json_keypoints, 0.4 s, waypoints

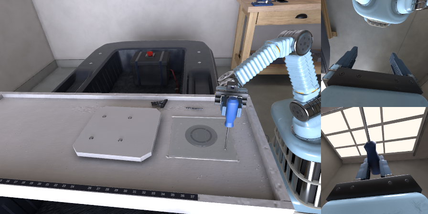R 450 -643 942, 97 -14 18, 14 99 0, 29. L 311 -31 962, 0 0 -100, 0 100 0, 94. Camera 926 -758 1298, -80 -14 -59, -13 99 -7
{"right": {"points": [332.9, -626.1, 920.5, 446.3, -667.3, 941.6, 453.3, -619.0, 941.6]}, "left": {"points": [310.9, -31.0, 1081.5, 310.7, 26.1, 961.6, 310.6, -87.9, 961.5]}}

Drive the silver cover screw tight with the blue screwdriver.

{"right": {"points": [342.4, -592.6, 916.6, 444.0, -654.4, 935.7, 453.1, -636.1, 935.7]}, "left": {"points": [311.1, -31.5, 1081.5, 311.0, 25.5, 961.5, 310.9, -88.5, 961.4]}}
